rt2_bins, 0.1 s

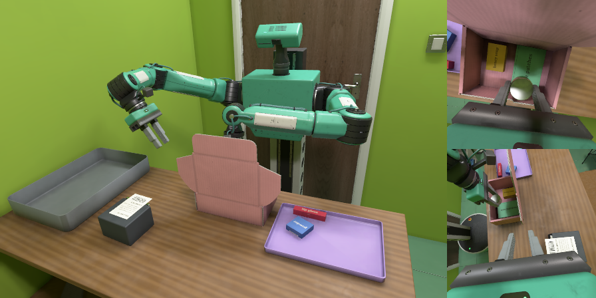R 709 -221 246, 0 55 -84, 100 -1 0, 30. L 604 -21 101, 20 1 -98, 0 -100 -1, 47. Base. Camera 1399 345 621, -81 -40 -43, -42 91 -7

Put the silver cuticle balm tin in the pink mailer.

0 128 128 128 128 128 128 186 129 128 114 128 128 128 156 128 128 128
